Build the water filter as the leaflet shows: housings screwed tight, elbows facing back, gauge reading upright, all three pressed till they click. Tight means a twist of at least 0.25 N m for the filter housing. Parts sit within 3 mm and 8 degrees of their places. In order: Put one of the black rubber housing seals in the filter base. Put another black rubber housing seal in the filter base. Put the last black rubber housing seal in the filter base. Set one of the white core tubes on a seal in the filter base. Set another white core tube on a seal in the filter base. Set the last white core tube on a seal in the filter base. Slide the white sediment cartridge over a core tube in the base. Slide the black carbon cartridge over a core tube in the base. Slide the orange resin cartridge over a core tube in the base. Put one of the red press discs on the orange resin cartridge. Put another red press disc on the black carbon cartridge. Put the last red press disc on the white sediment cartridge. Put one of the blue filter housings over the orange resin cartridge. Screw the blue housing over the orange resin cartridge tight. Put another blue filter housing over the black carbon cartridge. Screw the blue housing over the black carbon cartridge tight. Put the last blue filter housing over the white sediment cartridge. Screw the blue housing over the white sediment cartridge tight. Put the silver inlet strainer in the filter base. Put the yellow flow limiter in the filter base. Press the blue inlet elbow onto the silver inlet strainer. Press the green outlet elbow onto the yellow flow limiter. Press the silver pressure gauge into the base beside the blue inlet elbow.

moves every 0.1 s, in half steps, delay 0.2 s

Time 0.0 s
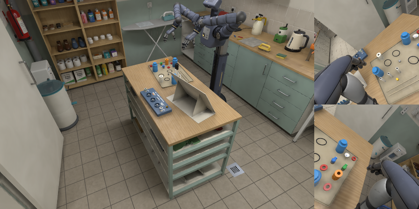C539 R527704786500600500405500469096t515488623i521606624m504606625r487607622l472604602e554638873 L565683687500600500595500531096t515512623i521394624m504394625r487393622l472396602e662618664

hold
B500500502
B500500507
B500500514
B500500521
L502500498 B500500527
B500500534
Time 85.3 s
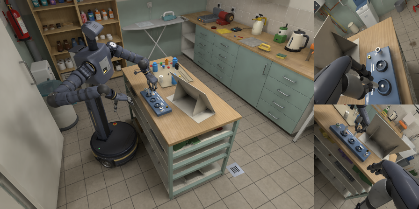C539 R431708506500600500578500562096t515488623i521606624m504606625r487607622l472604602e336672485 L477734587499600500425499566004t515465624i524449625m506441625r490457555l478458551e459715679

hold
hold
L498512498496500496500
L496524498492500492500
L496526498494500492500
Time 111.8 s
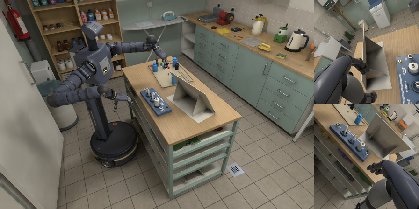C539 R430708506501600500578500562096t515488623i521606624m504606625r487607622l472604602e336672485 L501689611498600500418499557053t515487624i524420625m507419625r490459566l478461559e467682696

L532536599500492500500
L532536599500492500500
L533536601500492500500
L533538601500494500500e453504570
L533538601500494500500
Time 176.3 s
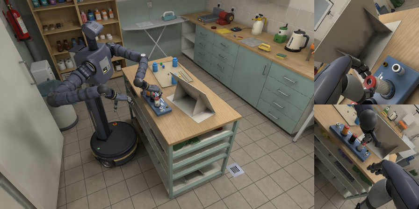C539 R430708506501600500578500562096t515488623i521606624m504606625r487607622l472604602e336672485 L487738569511598514402514485029t514476624i523432625m506433625r490457556l478458551e462686639

L504504502479500513500
L502502502486500509500
hold
L500500500498500502500
hold
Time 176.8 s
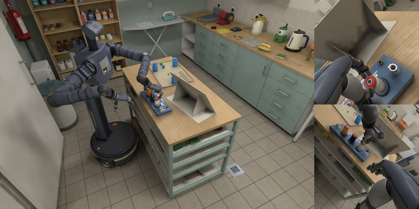C539 R431707506500600500578500562096t515488623i521606624m504606625r487607622l472604602e336672485 L487739569501600499401501484029t514476624i523432625m506433625r490457556l478458551e464687646

hold
L500504500t501492499i499505499m500504499
L500508500t500497500i500502500m500501500
Lt500501500i500499500m500499500
Lt500502500i500498500m500498500
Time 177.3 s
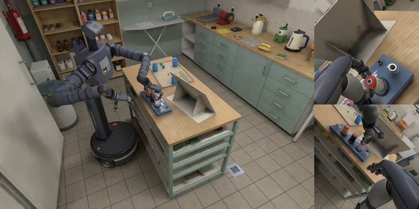C539 R431708506500600500578500562096t515488623i521606624m504606625r487607622l472604602e336672485 L487740569501600499401501484029t514477625i524432626m506432625r490457556l478458551e464688646

Lt500503500i500496500m500497500
L500502500t500504500i500496500m500496500
Lt500507500i500492500m500491500r500500503l500502504
L500496500t501505500r500501503l500501503
L500474500r500502507l501502506
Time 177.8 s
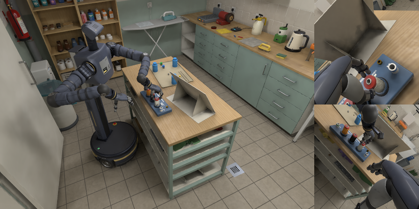C539 R431708506500600500578500562096t515488623i521606624m504606625r487607622l472604602e336672485 L487740568501600499401501484041t514482625i524426626m506426626r490458556l478459552e464688646

L500448500r500501504l501501504
L500422502r500500504l500500503e506458502
L498404502r500500502l500500502e506444502
L500394502r500500502e504438498
Re498502500 L502394504r500500502e502422502
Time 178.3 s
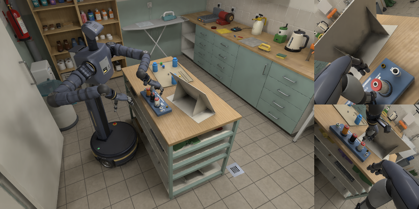C539 R431707506500600500578500562096t515488623i521606624m504606625r487607622l472604602e336672485 L487725569501600499401501484048t515485625i524422626m506421626r490459563l478460558e465679646

L507398516l501500501e501406514
L514402533500502500500r500501501e503416532
L522416553500506500500r500501501e509444556
L533434573500512500500e512462578
L540456586500514502500e512480594
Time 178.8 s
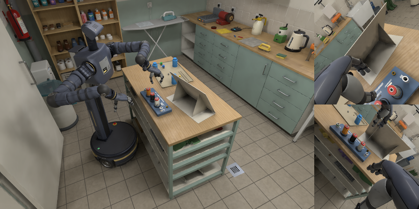C539 R430707506501600500578500562096t515488623i521606624m504606625r487607622l472604602e336671485 L490698575501600499401501486048t515485625i524422626m506421626r490460566l479461559e467659653

L542472594500514502500e511496600
L542484596500514500500e505500604
L542488596500514500500
L542488598502514500500
L544490598502514500500
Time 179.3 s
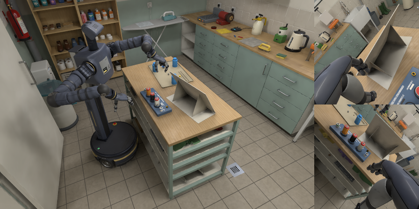C539 R431708506500600500578500562096t515488623i521606624m504606625r487607622l472604602e336672485 L501691600501600499400501499048t515485625i524422626m506421626r490460566l479461559e468657680

L544490598500514500500
L542490596500512500500
L542490596500512500500
L542488596500514502500
L542488598502514500500
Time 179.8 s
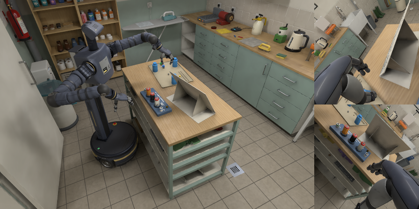C539 R431708506501600500578500562096t515488623i521606624m504606625r487607622l472604602e336672485 L513688626500600499401501512048t515485625i524422626m506421626r490460566l479461559e464661704

L542492598502514500500
L544500596500514500500
L542510594500514500500
L538536586500512500500
L531562571500510500500e474526539
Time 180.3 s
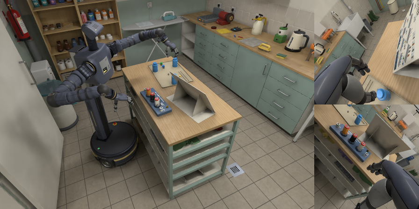C539 R431708506501600500578500562096t515488623i521606624m504606625r487607622l472604602e336672485 L525687652500600500403500525048t515485625i524422626m506421626r490460566l479461559e456666720

L520584547e475526533
L511598526
L504606510
L500606502
L500604500
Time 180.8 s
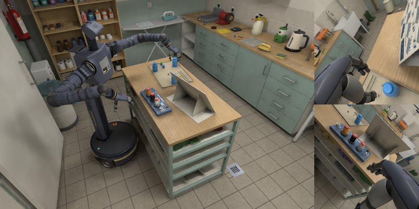C539 R430708506500600500578500562096t515488623i521606624m504606625r487607622l472604602e336672485 L530710664500600500404500529048t515485625i524422626m506421626r490460566l479461559e450674727

L500596500
L500578500
L498554500
L498528500
Le500498500
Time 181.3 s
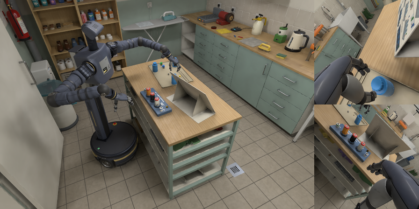C539 R431708506500600500578500562096t515488623i521606624m504606625r487607622l472604602e336672485 L530733664500600500404500529048t515485625i524422626m506421626r490460566l479461559e449682728

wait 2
Lt500502500i500497500m500498500
hold
Li500498500
hold
L500502500
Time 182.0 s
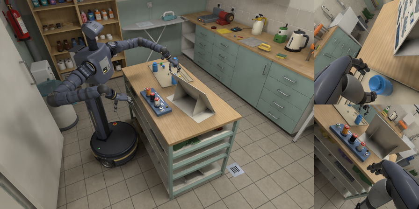C539 R431708506500600500578500562096t515488623i521606624m504606625r487607622l472604602e336671485 L530734664500600500404500529052t515487625i524419626m506420626r490460566l479461559e449681728

L500520500
L502538500
L502542500
L500534500
L500518500
L498506500
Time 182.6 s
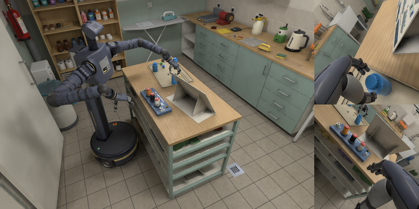C539 R431708506500600500578500562096t515488623i521606624m504606625r487607622l472604602e336671485 L530741664500600500404500529052t515487625i524419626m506420626r490460566l479461559e449684727

hold
L500500500
Lt500495500i500504500m500505500
Lt500494500i500505500
L500502500i500505500m500505500
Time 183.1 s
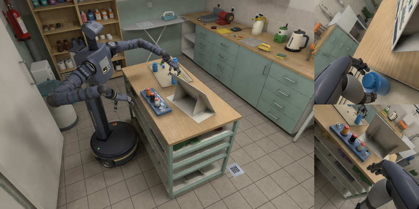C539 R431708506500600500578500562096t515488623i521606624m504606625r487607622l472604602e336671485 L530743664500600500404500529051t515486625i524420626m506421626r490460566l479461559e449685727

Lt500495500i500505500m500505500
Lt500495500i500506500m500505500
Li500506500m501500500
Lt500500499i500506500
Li500506500
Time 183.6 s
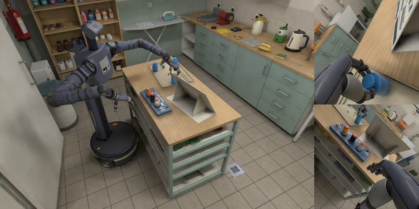C539 R430708506500600500578500562096t515488623i521606624m504606625r487607622l472604602e336671485 L530743664500600500404500529036t515479625i524429626m506427626r490460566l479461559e449685727

Lt500492499i500503499m500504499
Lt502480496i499507498m499510497r500500498l500500498
L498496500t503470492i498512496m499514496r500500497
L500478500t503472491i498516495m499512496r500500497l501500497
L498454498t503475493i498515496m500510497r500500497
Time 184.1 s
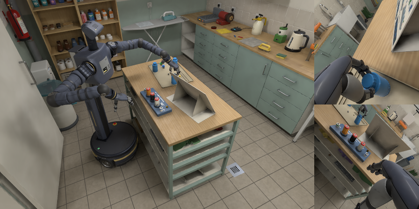C539 R430708506500600500578500562096t515488623i521606624m504606625r487607622l472604602e336671485 L530743664500600500404500529031t515476624i524430626m506430625r490460564l479461558e449685727

L485434487t502481495i498512497m500508498r500500497l501499498
L471426471500502500500r500500497l500500498e500474504
L450442452t503479494i498513496r500500497l500500498e502474502
L435464439t503476493i498514496m500510497l500500498
L429476433502502502500t504473491i498516495m500511496r500499497l500499498
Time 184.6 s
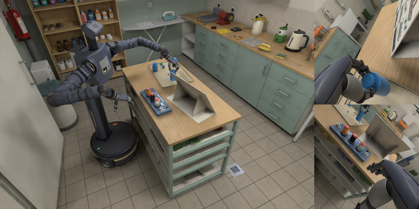C539 R430708506500600500578500562096t515488623i521606624m504606625r487607622l472604602e336672485 L524728658500600500405500530030t515476624i524431626m506431625r490460560l479460554e449679728

L427478431t504472491l500499498
L427478431500502500500m500511496
L427478433498504500500r500499499l500499499
L427478431
L427478431500502502500e530488459
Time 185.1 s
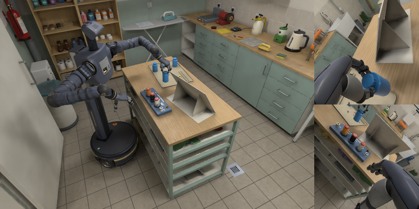C539 R431707506500600500578500562096t515488623i521606624m504606625r487607622l472604602e336672485 L504721640500600500405500532030t515476624i524431625m506431625r490459557l479459552e453679724

L429476431r499499499
L429478433500502500500
L427478433500502500500
L427478433500502502500
L431478433500502502500
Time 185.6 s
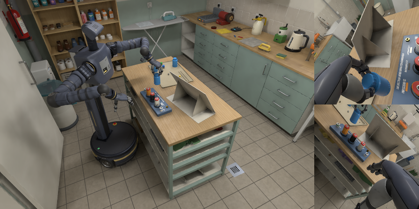C539 R431708506500600500578500562096t515488623i521606624m504606625r487607622l472604602e336672485 L484716621500600500406500533030t515476624i524431625m506431625r490458556l478459551e461676711

L435480439e531480427
L448484452500502500500
L462488466
L481494483500502502500
hold
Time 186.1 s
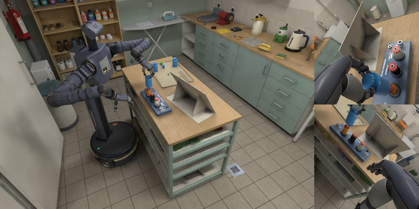C539 R430708506500600500578500562096t515488623i521606624m504606625r487607622l472604602e336672485 L469711607500600500406500535030t515476624i524431625m506431625r490458556l478459551e468673694

hold
hold
hold
L498520500500500498500
L498542500500500496500
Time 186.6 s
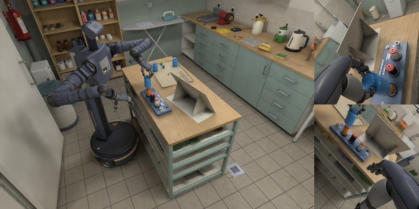C539 R431708506500600500578500562096t515488623i521606624m504606625r487607622l472604602e336672485 L468711606499600500406499535030t515476624i524431625m506431625r490458556l478459551e468673693

L498554500
L500556500
L500558502t503475493i498515496m500510497r500499499
L500556502t503480495i498512497m500507498
L498544500
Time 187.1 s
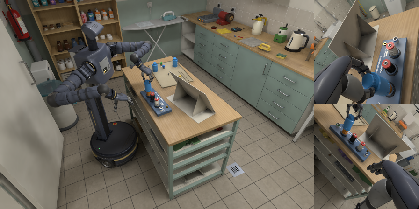C539 R431708506500600500578500562096t515488623i521606624m504606625r487607622l472604602e336672485 L468724606501600500406501535030t515476624i524431625m506431625r490458556l478459551e468681693

L498532500r500499500e498512498
L500522500e498508500
L500518500e500504502
Le500502500
L500502500
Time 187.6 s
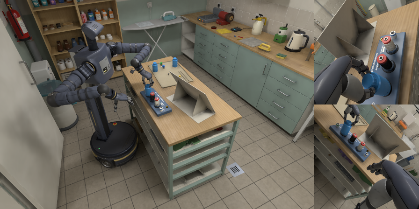C539 R430708506500600500578500562096t515488623i521606624m504606625r487607622l472604602e336672485 L468733606501600500406501535031t515476624i524431625m507431625r490457556l478458551e467685694

hold
hold
L500500500500526500500
L500500500500554500500
L498502502500580500500t503477493i499514496m500509496
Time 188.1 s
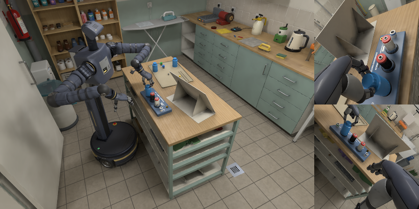C539 R431708506500600500578500562096t515488623i521606624m504606625r487607622l472604602e336672485 L468734606501600500409501542031t515476624i523431626m506431625r490457556l478458551e466685696

L498502502500596500500t502480495i499513497m500508497e475474567
L498502500500592502500t502478494i498514496m500509497e482464549
L498502500500584502500t502475492i498516495m499511496
L498502502498578502500t503472491i498517495m499512496
L498500502498576500500
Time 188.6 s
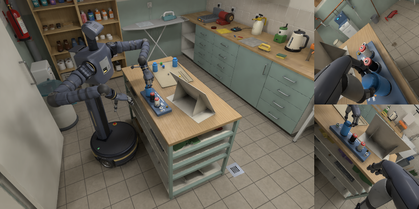C539 R431708506500600500578500562096t515488623i521606624m504606625r487607622l472604602e336672485 L468734606500600500466500594030t515476624i524431625m506431625r490457556l478458551e462678709

L498500500498576500500
L498500500500578500500e513504471
L498500500500582500500t504475492i498515496m500510496
L498502500500586500500t504477493i498514496e520514449
L498502500500592500500t503480494i498513496m500508497l500500499
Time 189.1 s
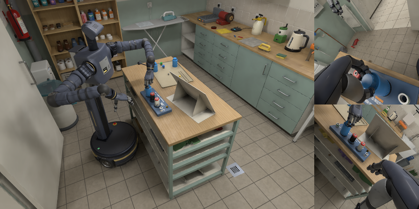C539 R431707506501600500578500562096t515488623i521606624m504606625r487607622l472604602e336671485 L468734606500600499536501593030t515476624i524431625m506431625r490457556l478458551e464679705

L498502502500600500500t503477493i498514496
L498502502500606500500t503474492i498515496m500510497e522506409
L498502502500606500500t503472491i498516495m500511496
L498500502502606500500
L498500502502602500500e506492408
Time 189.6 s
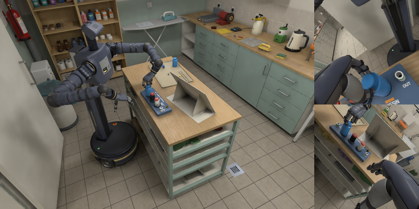C539 R431708506500600500578500562096t515488623i521606624m504606625r487607622l472604602e336672485 L468734606499600499596501527030t515476624i524431625m506431624r490457556l478459550e469682684

L498500502502588500500
L498500502500568498500e501468444
L498500502500538498500
L498500502502514498500
hold
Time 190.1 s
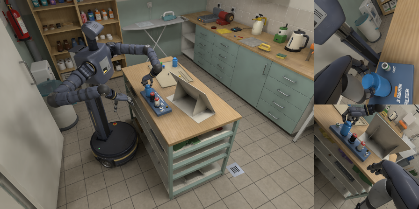C539 R431708506500600500578500562096t515488623i521606624m504606625r487607622l472604602e336672485 L468734606498600500591501459030t515477624i524432625m506432624r490457556l478459550e470677667

L498500502500500500500
Lt502478494i498512497m500507497
Lt500492498i499504499m500503499
L498498502t500501500i500499500m500499500
Lt500502500i500498500m500498500
Lt500502500i500496500m500496500
Lt500503500i500495500m500495500
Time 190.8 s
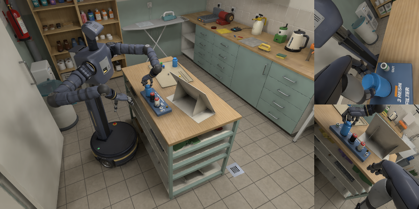C539 R431708506500600500578500562096t515488623i521606624m504606625r487607622l472604602e336672485 L468734606498600500591502458034t515480625i524431625m506431624r490457556l478459550e470677666

L502500500500496498500t500511499i500488500m500488500r500502504l501502502
L502500500500474498500t500515500i500485501m500485501r500501503l501502505
L502498500500450500500t500511500i500488500r500502507l500501504e502500536
L500498502500426500500m500494501r500501504l500501506
L500498504500410500500r500500504
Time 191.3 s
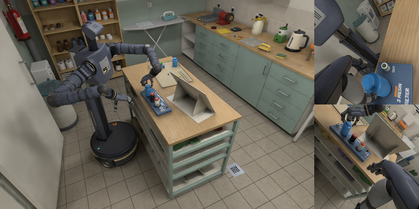C539 R430708506501600500578500562096t515488623i521606624m504606625r487607622l472604602e336672485 L468734606499600500595501470062t515493624i524415626m506416625r490458559l479461554e470678670

L500500504500402500500r500500502l501500504e494500588
L500500502498400500500t500499500r500500502
L500502500498400500500
L498504500498402500500r500501501e478488589
L500504500498402500500m501499500r500501501
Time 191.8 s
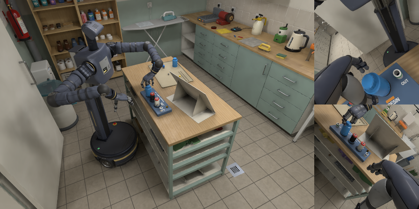C539 R431708506500600500578500562096t515488623i521606624m504606625r487607622l472604602e336672485 L468734606499600500585501552067t515495624i524412625m506413626r490459565l479461559e468678693

L500504500498402500500e477468563
L498504500498414500500e482454543
L498502500498428500500
L498502500500434500500e491476518
L498502500500434500500e493512516
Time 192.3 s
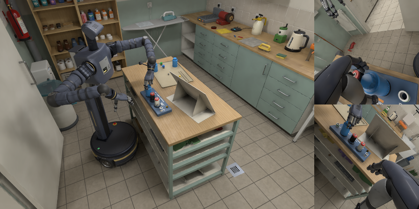C539 R431707506500600500578500562096t515488623i521606624m504606625r487607622l472604602e336672485 L468735606499600499516501599067t515494624i524412625m507412626r490460566l479461560e463668707

L498504500500434500500e497534512
Re500496500 L500504500500432500500
L502502500500422498500
L502506498500414498500
L500510498500408500500
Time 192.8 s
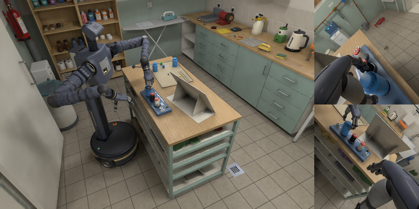C539 R431707506501600500578500562096t515488623i521606624m504606625r487607622l472604602e336671485 L468735607500600499456500590067t515494624i524412625m507412626r490460566l479461560e463673707

L500510498500404500500
L500510498502414498500
L500508500502430498500e517520423
L500504500502458500500e510506454
L498502500502484500500
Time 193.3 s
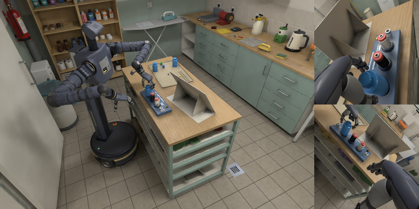C539 R431708506500600500578500562096t515488623i521606624m504606625r487607622l472604602e336672485 L468738606501600499404501529067t515494624i524412625m507412626r490460566l479461560e468681690

hold
hold
L500502502t500497500i500503500m500503500
L500504500t500495500i500506500m500505500
Lt500495500m500505500
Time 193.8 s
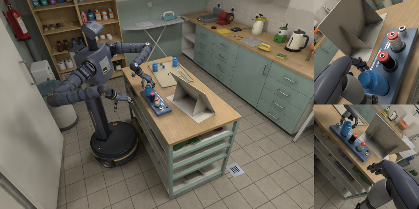C539 R431707506500600500578500562096t515488623i521606624m504606625r487607622l472604602e336672485 L468738606501600500401501517067t515494624i524412625m507412626r490460566l479461560e469681687

Lt500495500i500505500m500505500
Lt500496500i500505500m500505500
Lt500496500i500501500m500506500
Lt500496500i500499500m500501500
Lt500493500i500504500m500503499
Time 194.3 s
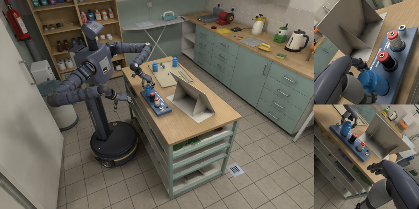C539 R431708506500600500578500562096t515488623i521606624m504606625r487607622l472604602e336672485 L468739606501600500401501517053t515488624i524419625m507419626r490460566l479461560e469681687

Lt501479497i499512499m499510497r500500498l500500498
L500500500500504500500t502467492i498518498m499518495r500500497
L500500500500524500500t503464490i498519497m499519495r500500497l501500497
L500500502500548500500t503463489i498521496m500520494r500500497
L500500502500574500500r500500497l501499497
L500500502500590502500r500500497e478472581
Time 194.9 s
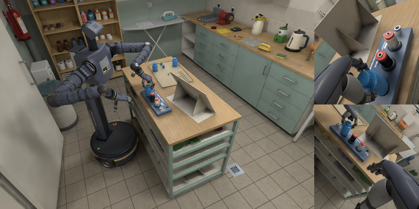C539 R430708506501600500578500562096t515488623i521606624m504606625r487607622l472604602e336672485 L468739606501600500406501534049t516485624i524420625m505421625r490460562l479461557e468680692

Re500500500 L500500502500596502500r500500497l500500498
L498500500500596500500r500499497l500500498
Re502494500 L498502500498584500500e487462529
L498500502498572502500t502463489l500499498
L498500500500564502500
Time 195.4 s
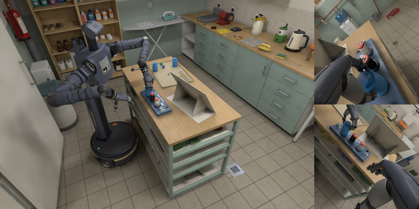C539 R431708506500600500578500562096t515488623i521606624m504606625r487607622l472604602e336672485 L468739606501600500463501593049t515485624i524420625m506421625r490459558l479460553e463672708

L498500500500564500500r499499499
L500500500500564500500e506506490
L500500500500564500500m500519495r500499499l500499499
L498500500500574500500
L498500500500586500500e518536453
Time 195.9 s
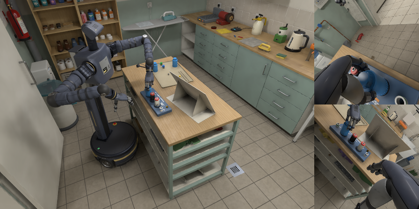C539 R430707506500600500578500562096t515488623i521606624m504606625r487607622l472604602e336672485 L468739606500600499521501598049t515485624i524420625m506421625r490458557l478459552e464671705

L498500500500594502500
L498500500500598500500e522524421
L498500500500600500500
L498502500500600500500e516502409
L498502500500600500500
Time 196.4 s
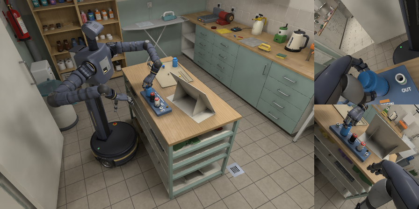C539 R431708506500600500578500562096t515488623i521606624m504606625r487607622l472604602e336672485 L468739606499600499588501548049t515485624i524421625m505421625r490458556l478458551e469679689

L498500500502600498500
L498500500502590498500e500496422
L498500500502574500500
L498500502502548500500
hold
